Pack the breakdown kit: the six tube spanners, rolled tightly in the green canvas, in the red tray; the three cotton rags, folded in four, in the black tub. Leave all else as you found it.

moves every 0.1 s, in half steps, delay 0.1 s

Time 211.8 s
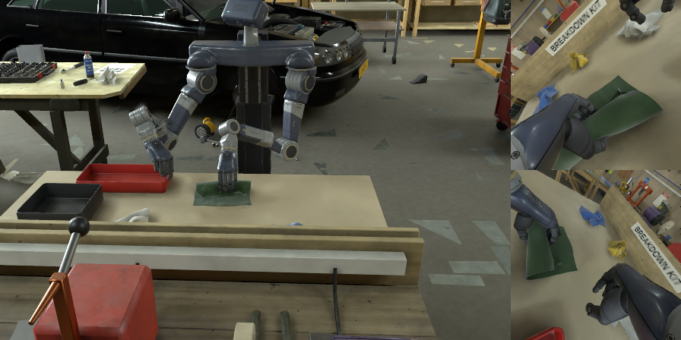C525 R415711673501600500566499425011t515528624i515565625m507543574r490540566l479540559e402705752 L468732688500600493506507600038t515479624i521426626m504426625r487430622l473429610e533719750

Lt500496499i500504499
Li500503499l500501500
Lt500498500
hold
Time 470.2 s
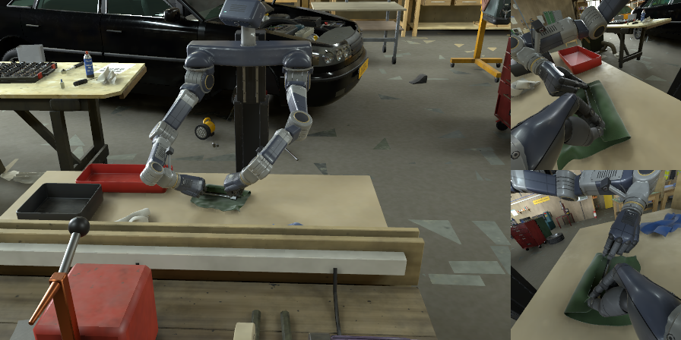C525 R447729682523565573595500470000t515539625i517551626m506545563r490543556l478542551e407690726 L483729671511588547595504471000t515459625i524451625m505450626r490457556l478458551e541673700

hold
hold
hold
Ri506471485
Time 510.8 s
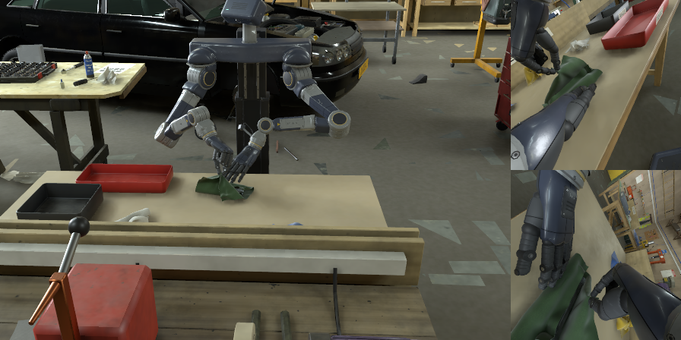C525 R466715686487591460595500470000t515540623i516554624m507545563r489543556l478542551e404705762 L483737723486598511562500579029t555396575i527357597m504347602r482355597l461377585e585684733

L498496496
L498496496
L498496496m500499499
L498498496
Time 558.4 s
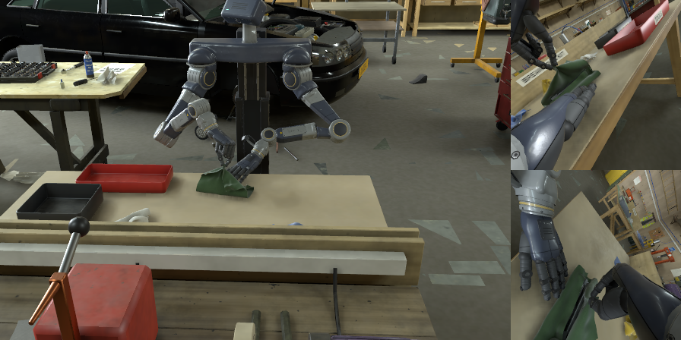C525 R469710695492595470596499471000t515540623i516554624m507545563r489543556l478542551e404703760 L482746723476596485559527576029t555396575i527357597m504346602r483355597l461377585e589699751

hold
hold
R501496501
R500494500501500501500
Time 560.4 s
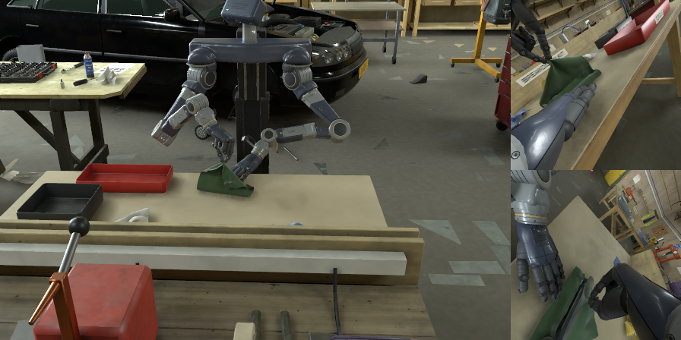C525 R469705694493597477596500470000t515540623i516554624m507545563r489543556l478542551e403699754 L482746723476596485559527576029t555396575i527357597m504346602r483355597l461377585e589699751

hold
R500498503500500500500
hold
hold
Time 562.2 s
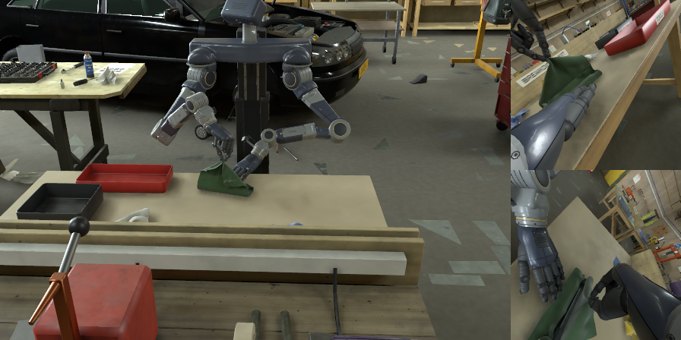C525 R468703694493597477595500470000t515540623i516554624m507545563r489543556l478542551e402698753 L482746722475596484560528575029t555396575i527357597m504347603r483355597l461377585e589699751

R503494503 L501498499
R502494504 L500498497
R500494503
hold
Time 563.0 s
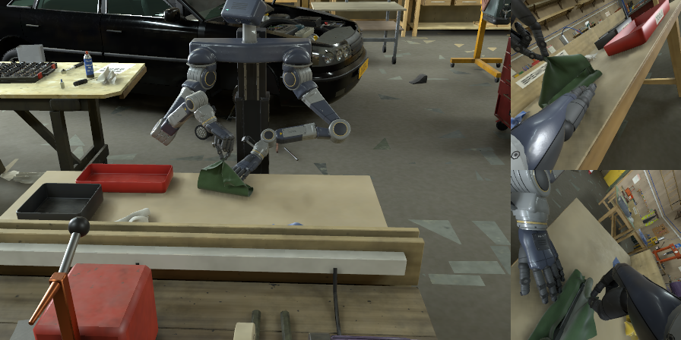C525 R469702694493597478595500470000t515540623i516554624m507545563r489543556l478542551e402697752 L482746721475596484560528575029t555396575i527357597m505347602r483355598l461377585e589698751

hold
Lm499499499
Lm499498498
hold
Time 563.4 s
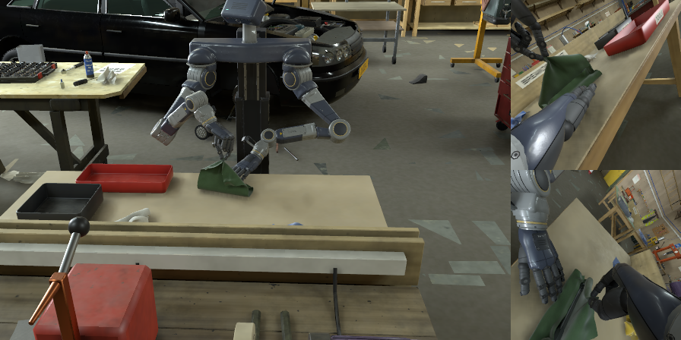C525 R469702694493597478595500470000t515540623i516554624m507545563r489543556l478542551e402697752 L482746721475596484560528575029t555396575i527357597m504346602r482355597l461377585e589698751

Lm500499499
hold
Lm500501500
hold
Lr500499500
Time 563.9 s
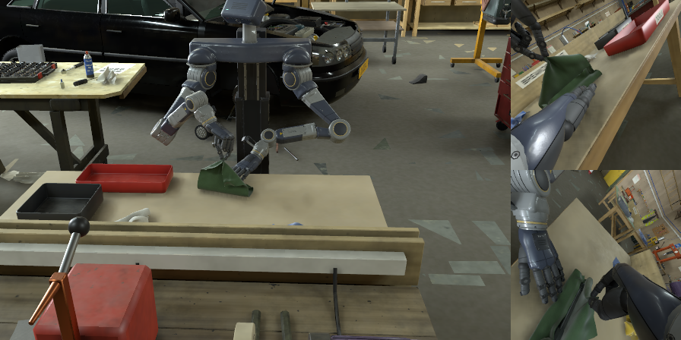C525 R469702694493597478595500470000t515540623i516554624m507545563r489543556l478542551e402697752 L482746721475596484560528575030t555396575i527357597m504346602r482356597l461377585e589698751

hold
Lm500500501
hold
hold
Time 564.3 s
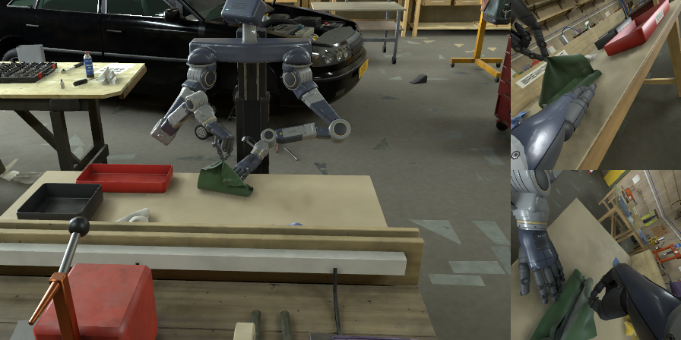C525 R469702694493597478595500470000t515540623i516554624m507545563r489543556l478542551e402697752 L482746721475596484560528575030t555396575i527357597m504346601r482355598l461377585e589698751

hold
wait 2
L499498499m500501500r500500499
L499498499500498500500
L500498497
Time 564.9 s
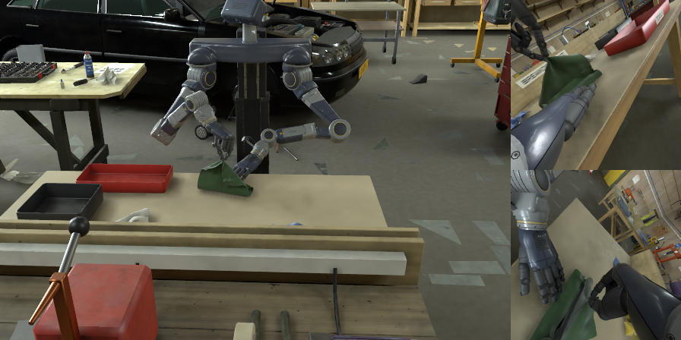C525 R469702694493597478595500470000t515540623i516554624m507545563r489543556l478542551e402697752 L482746721475596484560528575029t555396575i527357597m504347602r482356598l461377585e589699751

L498498496r500499499
hold
L499498499r500498499
L500498497
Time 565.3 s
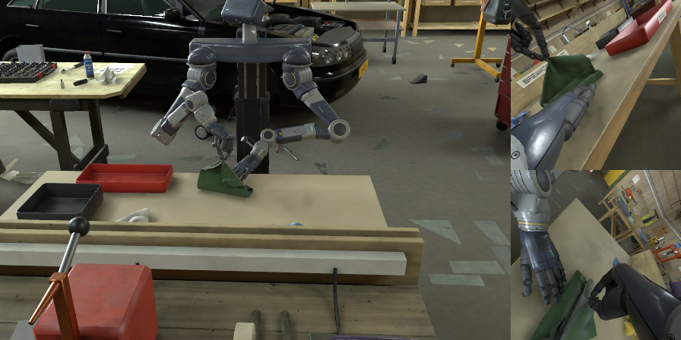C525 R469702694493597478595500470000t515540623i516554624m507545563r489543556l478542551e402697752 L481746720475596484559528576029t555396575i527357597m505347601r483356598l461377585e589699750

L498496496
Lr499498497
L499496499r499497496
hold
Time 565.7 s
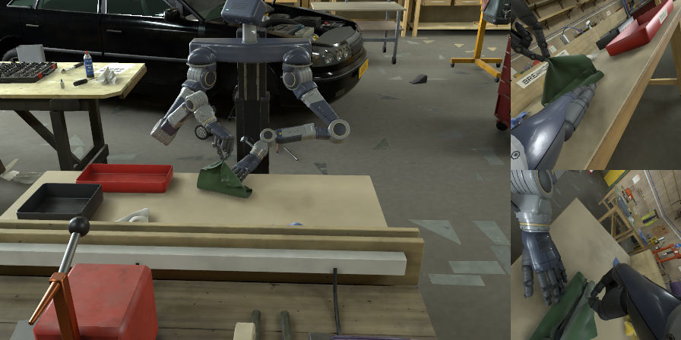C525 R469702694493597478595500470000t515540623i516554624m507545563r489543556l478542551e402697752 L481745719476596484559528576029t555396575i527357597m505347602r483355598l461377585e588698750

L500498500
L500498500m500499500
L500498500r500500499
hold
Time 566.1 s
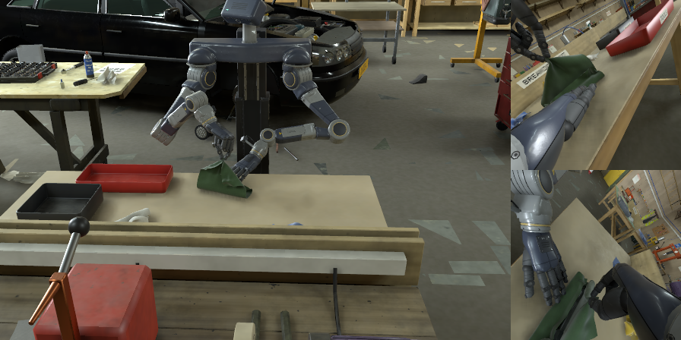C525 R469702694493597478595500470000t515540623i516554624m507545563r489543556l478542551e402697752 L481745719475596484559528576029t555396575i527357597m505347603r482353596l461377585e588698749

Lm499499499r500500499
Lr500499498
Lm499499498r500499498
hold
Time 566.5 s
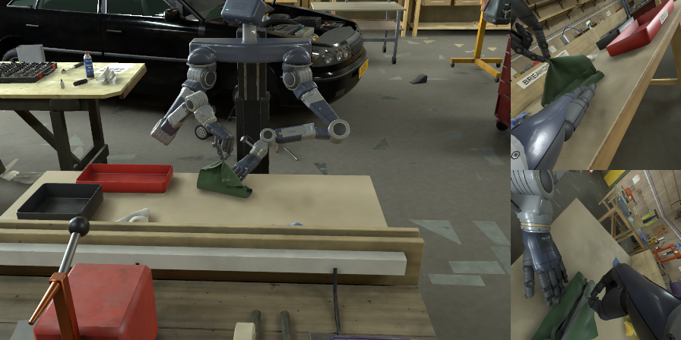C525 R469702694493597478595500470000t515540623i516554624m507545563r489543556l478542551e402697752 L481745719475596484559528575029t555396575i527357597m505347603r483357600l461377585e588698749

hold
Lm499498498
hold
Lm499499499
hold
Lm499500500
L501498499
L501496499500502500500
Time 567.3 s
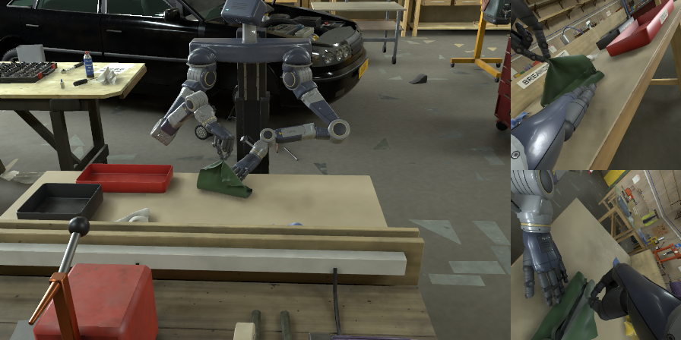C525 R469702694493597478595500470000t515540623i516554624m507545563r489543556l478542551e402697752 L481745719475596484559528575030t555396575i527357597m504346602r483357601l461377585e588698749

R501500501 L501496496r499497497
R500502500 L501494496500504500500
R500504500 L503494497r499497496
L501494499500504500500
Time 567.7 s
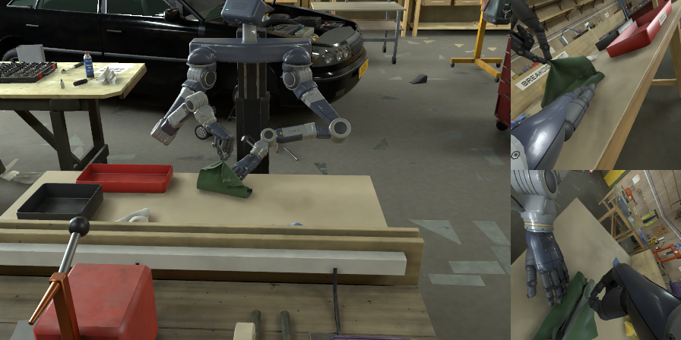C525 R469703693493597478595500470000t515540623i516554624m507545563r489543556l478542551e403698753 L481744718475596484561528574029t555396575i527357597m504346602r482355598l461377585e589696748

R499502501 L500496497500504500500r500500499
R500502500 L501496496500504500500m501500500r500501501
R499502499 L501496496499504501500
R500502500 L501496496
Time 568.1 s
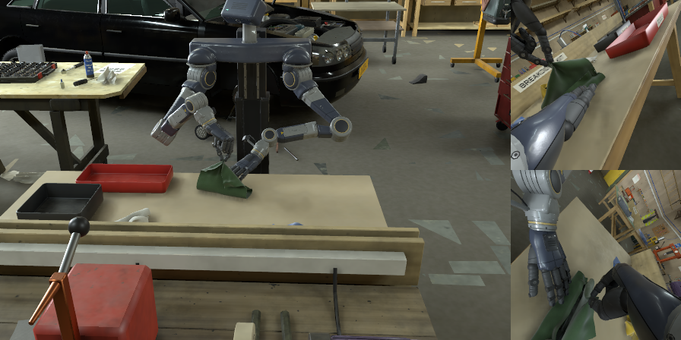C525 R468703693493597478595500470000t515540623i516554624m507545563r489543556l478542551e403698753 L481743716474595485563529572030t555396575i527357597m504346601r482355597l461377585e590694746

R500502500 L501496496497502500500
R500502500 L498496496
R499502499503500500500 L498498496
R499502499 L498498496499500501500
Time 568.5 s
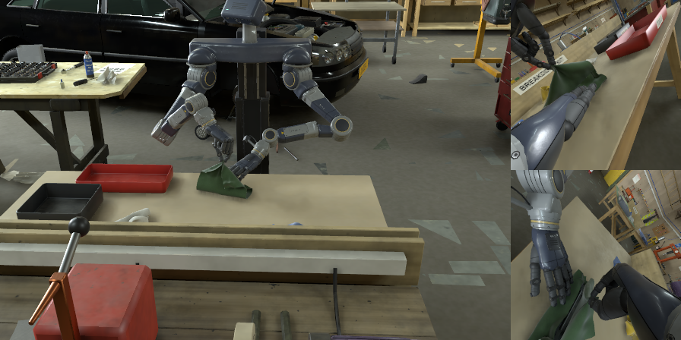C525 R468704693493598479595500470000t515540623i516554624m507545563r489543556l478542551e403698753 L481742715474595484564529571030t555396575i527357597m504346601r482355598l461377585e590694745

L497496497
R500502500 L497496497497500500500
R499502499 L498498496497500500500
R499502499 L498498496
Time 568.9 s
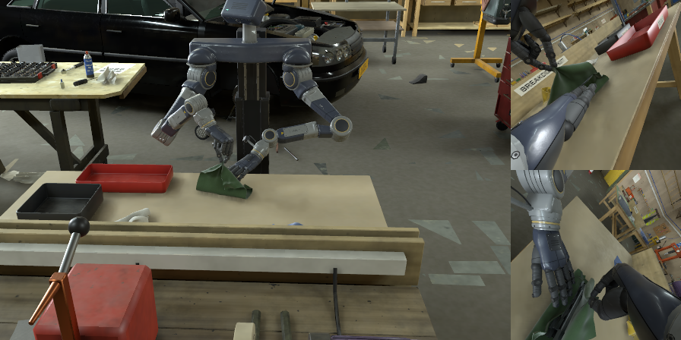C525 R468705692493598480595500470000t515540623i516554624m507545563r489543556l478542551e403698753 L480742714473595483564531570030t555396575i527357597m504346601r482355598l461377585e590694745

L498496496499500501500
R500500500501500499500
R500500500 L499498499497500500500
R500500500
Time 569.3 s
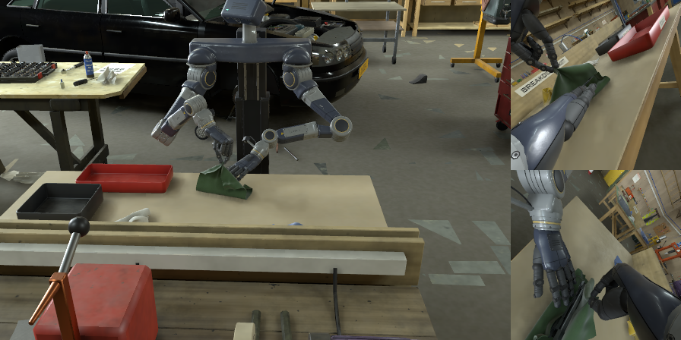C525 R468705691494598480595500470000t515540623i516554624m507545563r489543556l478542551e403698753 L480741713473594482564532570030t555396575i527357597m504346601r482355598l461377585e589694745

L500498500
hold
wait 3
L502498504499500501500
L500496506
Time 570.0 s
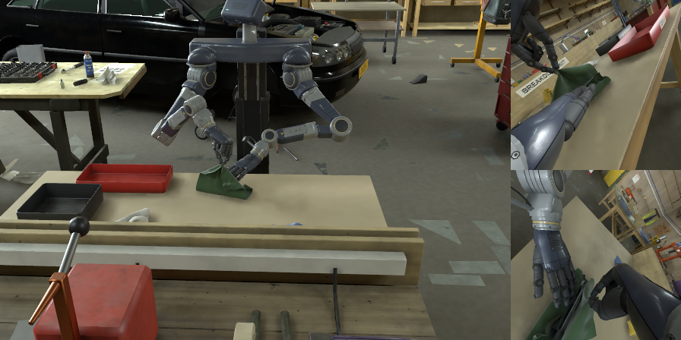C525 R468705691494598480595500470000t515540623i516554624m507545563r489543556l478542551e403698753 L480741713473594481564532570030t555396575i527357597m504346601r482355598l461377585e590694746

L502494507497500503500
L502492510496500502500
L502496510
L502502510
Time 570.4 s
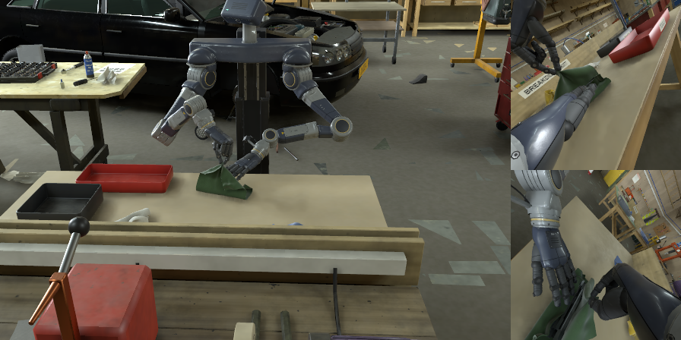C525 R468705691494598480595500470000t515540623i516554624m507545563r489543556l478542551e403698753 L480740714472594479563535569030t555396575i527357597m504346601r482355598l461377585e590695748

L502506507
L502508504
L501508501
L500508500
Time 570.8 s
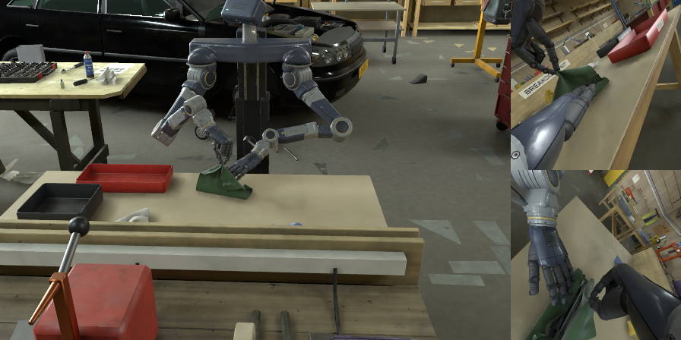C525 R468705691494598480595500470000t515540623i516554624m507545563r489543556l478542551e403698753 L480742715472594479563535569030t555396575i527357597m504346601r482355598l461377585e590696749

L500506500
hold
L500500503
hold
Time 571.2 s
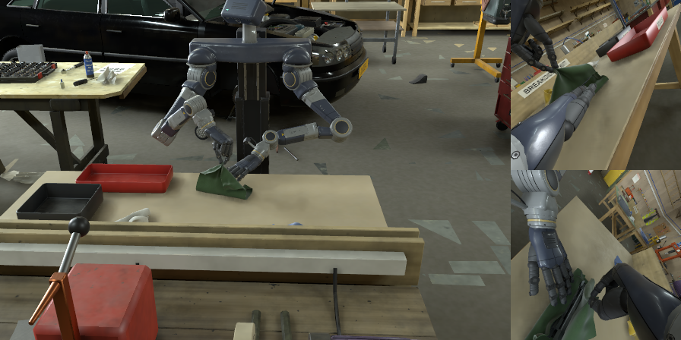C525 R468705691494598480595500470000t515540623i516554624m507545563r489543556l478542551e403698753 L480743715472594479563535569030t555396575i527357597m504346601r482355598l461377585e590696749

hold
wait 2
L500502500
L500504500
hold
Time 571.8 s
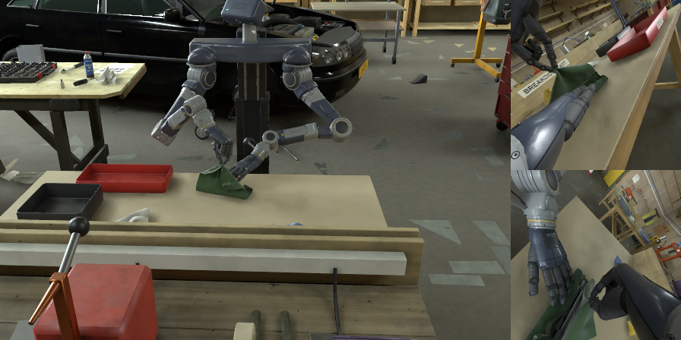C525 R468705691494598480595500470000t515540623i516554624m507545563r489543556l478542551e403698753 L480743714472594479563535569030t555396575i527357597m504346601r482355598l461377585e590697749

hold
L500500503
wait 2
L501502501
L501504501501502499500e500492489
Le500492489
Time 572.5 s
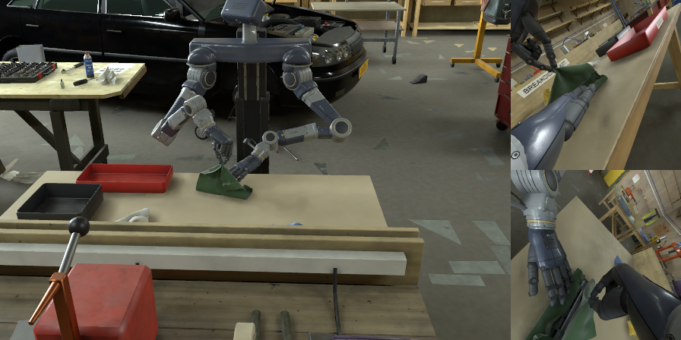C525 R468705691494598480595500470000t515540623i516554624m507545563r489543556l478542551e403698753 L480744715472594479564534569030t555396575i527357597m504346601r482355598l461377585e590696749

hold
hold
hold
L500502503497498500500
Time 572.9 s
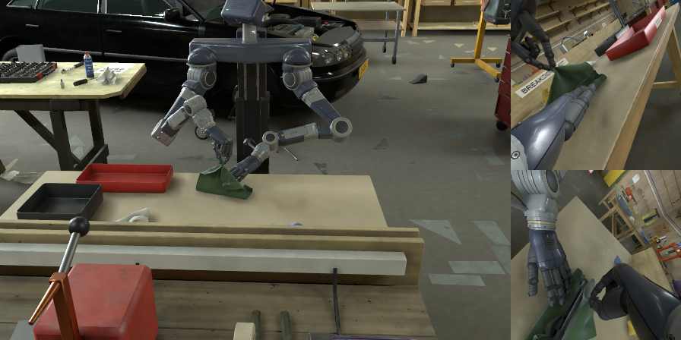C525 R468705691494598480595500470000t515540623i516554624m507545563r489543556l478542551e403698753 L480744714472594480564534569030t555396575i527357597m504346601r482355598l461377585e590696748

hold
L500502503
hold
hold
hold
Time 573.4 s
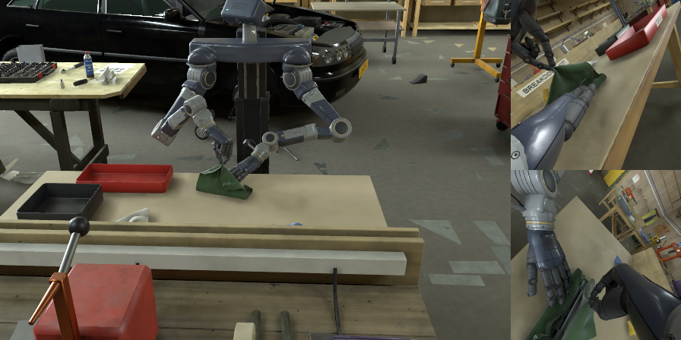C525 R468705691494598480595500470000t515540623i516554624m507545563r489543556l478542551e403698753 L480745715472594479564534569030t555396575i527357597m504346601r482355598l461377585e590697750

L500500500
L500502500
L501502501501500501500
L501502501
Lm500501501
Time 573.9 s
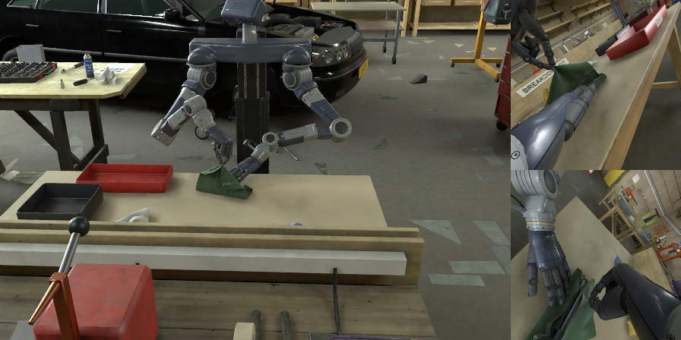C525 R468705691494598480595500470000t515540623i516554624m507545563r489543556l478542551e403698753 L480745714472594479563534569030t555396575i527357597m505346601r482355597l461377585e590697750

hold
L500500503500500500500r501501501
hold
hold
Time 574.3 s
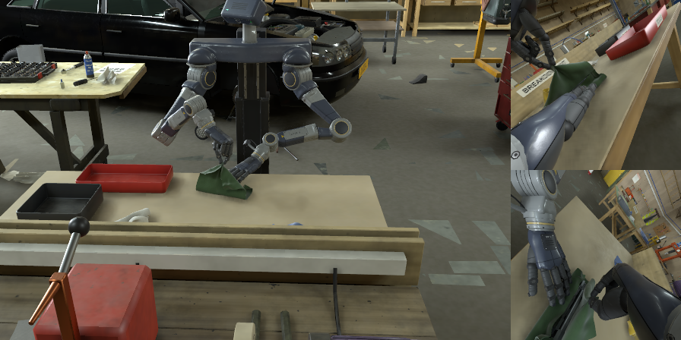C525 R468705691494598480595500470000t515540623i516554624m507545563r489543556l478542551e403698753 L480745714472594479563535569030t555396575i527357597m505346601r483355597l461377585e590697750

L500500500r500501501
L499500499m499501502
L500500497
L498500496m499502502
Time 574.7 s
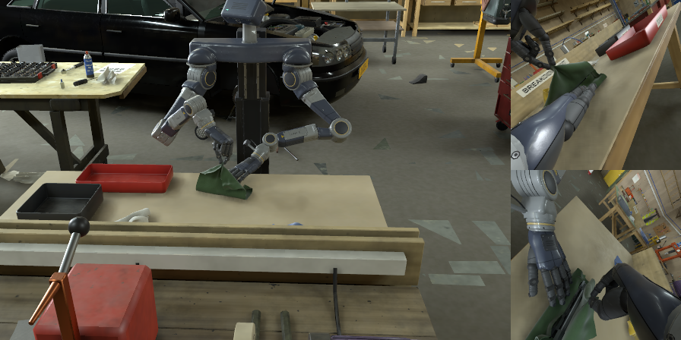C525 R468705691494598480595500470000t515540623i516554624m507545563r489543556l478542551e403698753 L480745714471594479563535569030t555396575i527357597m504346602r483355597l461377585e590697750

L498500496
L498500496r500501501
L498500496
L498500496
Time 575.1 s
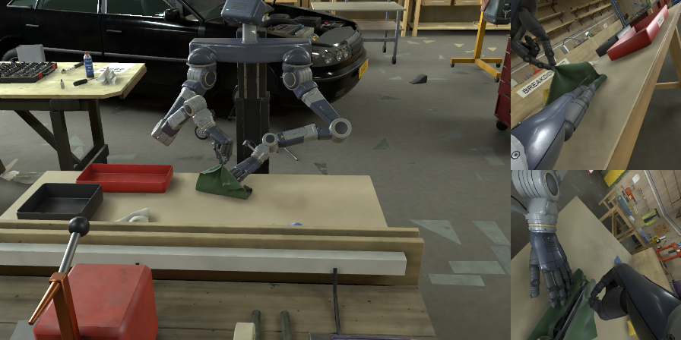C525 R468705691494598480595500470000t515540623i516554624m507545563r489543556l478542551e403698753 L480745713471593479563535569029t555396575i527357597m505347602r483356598l461377585e589697749

L500500497501500499500m499501500
L500500497r499500500
L498498496
L498498496
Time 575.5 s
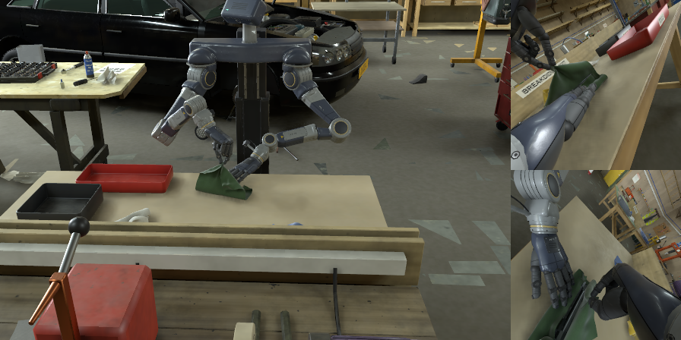C525 R468705691494598480595500470000t515540623i516554624m507545563r489543556l478542551e403698753 L480745712472594479564535569029t555396575i527357597m504348602r483356598l461377585e589697748

L498498496m499500501
Lm499500501r499499500
L499498499m499500501
L500498497m499500500
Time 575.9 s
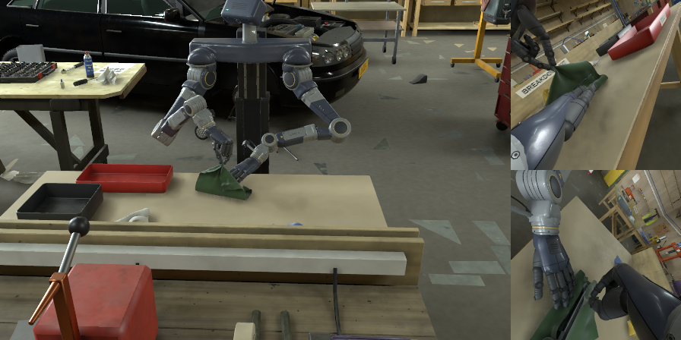C525 R468705691494598480595500470000t515540623i516554624m507545563r489543556l478542551e403698753 L479744711472594479564535569029t555396575i527357597m504347602r482354597l461377585e589696747

Lr500499499
Lm500499499
L499498501r501499498
Lm501500500
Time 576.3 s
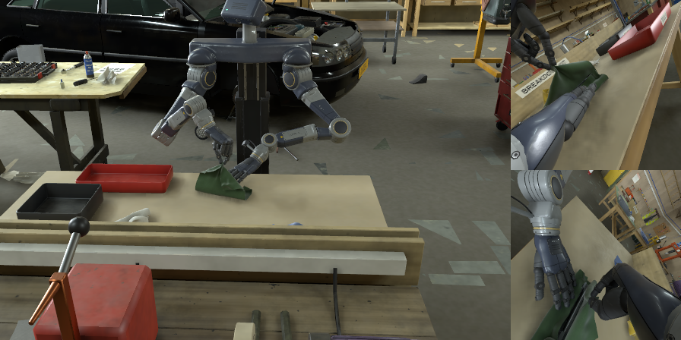C525 R468705691494598480595500470000t515540623i516554624m507545563r489543556l478542551e403698753 L479744710472594479564534569029t555396575i527357597m504346602r482354597l461377585e589696747

Lr500499499
Lr500499498
hold
hold
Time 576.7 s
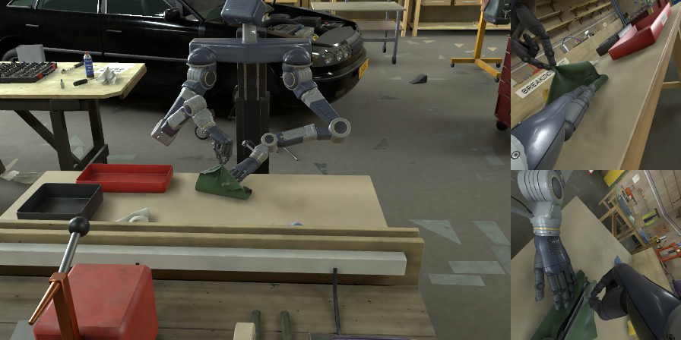C525 R468705691494598480595500470000t515540623i516554624m507545563r489543556l478542551e403698753 L479744710472594479564534569029t555396575i527357597m504347602r482355597l461377585e588696747

L501498501r500500501
L501496501501500499500
L500494500r500501501
L500494500504500498500
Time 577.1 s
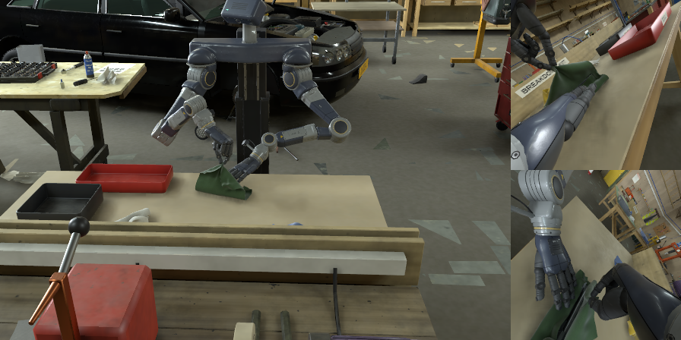C525 R468705691494598480595500470000t515540623i516554624m507545563r489543556l478542551e403698753 L479744710473594480564533569029t555396575i527357597m505347602r483355598l461377585e588695746

L500494500
R502498504 L500494500504500498500
L500494500e496484480
L499494499503500500500e498484482
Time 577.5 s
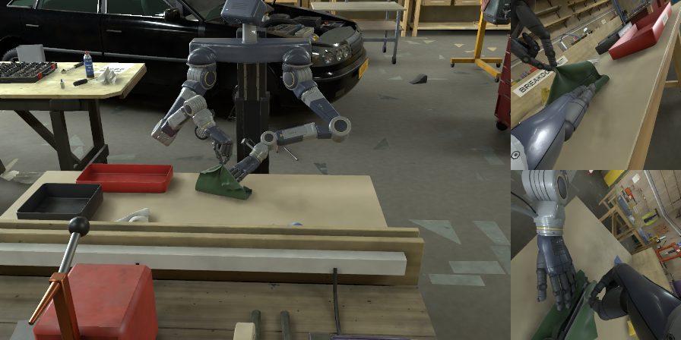C525 R468705692494598480595500470000t515540623i516554624m507545563r489543556l478542551e403698753 L479743710473595483564531570029t555396575i527357597m505347602r483355598l461377585e588693742

R501498501 L499494499504500498500e497488486
L501494499504500498500e498490487
L500494500e498488487
L500494500503500500500e498488487
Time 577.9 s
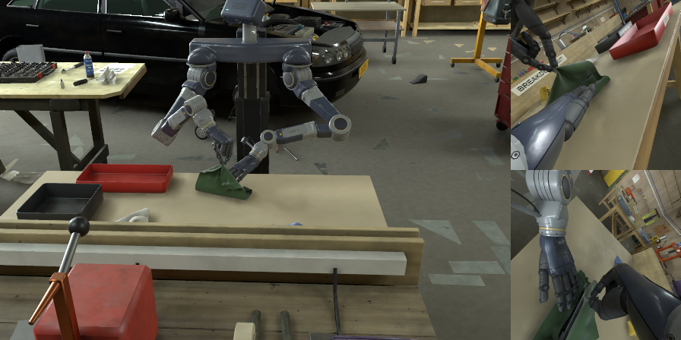C525 R468705691494598480595500470000t515540623i516554624m507545563r489543556l478542551e403698753 L479742709474595485564529571029t555396575i527357597m505347602r483355598l461377585e588690740

R500498503 L501494499504500498500m499500500e497488489
L500494497504500498500
L499496499503500497500
L500496500503500497500
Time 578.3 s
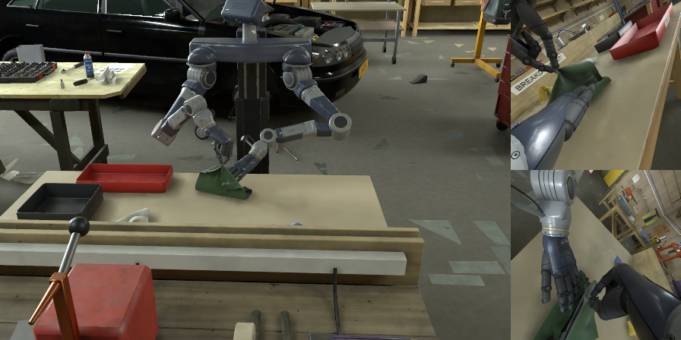C525 R468705692494598480595500470000t515540623i516554624m507545563r489543556l478542551e403698753 L479740709475596488565526572029t555396575i527357597m505347602r483355597l461377585e587688738

R500496503 L501494499504500498500m499500500
L500494497
L499496499504500498500
L499496499
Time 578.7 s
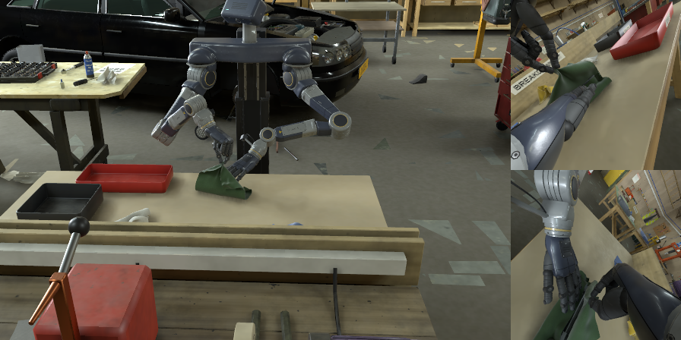C525 R468705692494598480595500470000t515540623i516554624m507545563r489543556l478542551e403698753 L479739709476597490565524572029t555396575i527357597m504346601r483355597l461377585e587686735

L499496499504500498500
L500496500r499500500
hold
R502498504 L500498500501500499500
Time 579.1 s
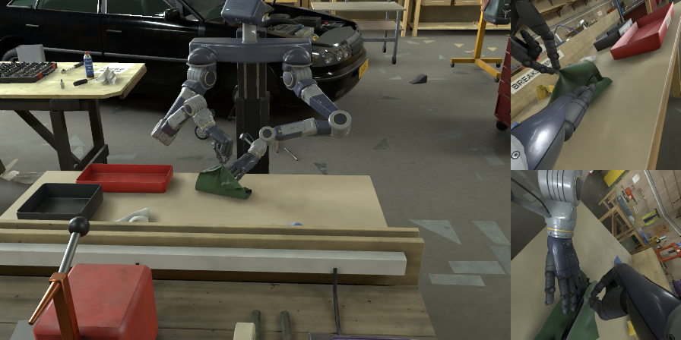C525 R468705692494598480595500470000t515540623i516554624m507545563r489543556l478542551e403698753 L479739708476597491565522572029t555396575i527357597m504346601r482355597l461377585e586685734

hold
hold
hold
Lm500501501r500500501
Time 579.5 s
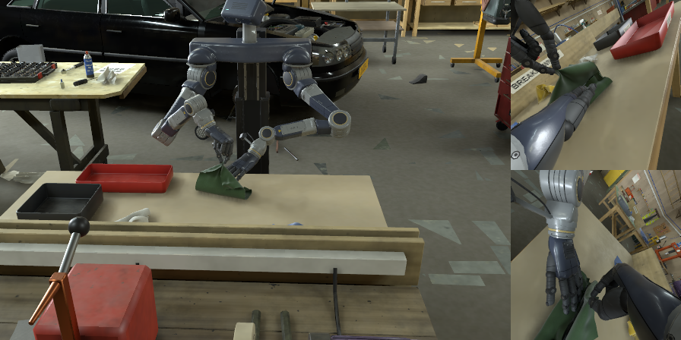C525 R468705692494598480595500470000t515540623i516554624m507545563r489543556l478542551e403698753 L479738708477597492565522572029t555396575i527357597m504346601r482355597l461377585e586684734

hold
hold
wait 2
Lr501501500
hold
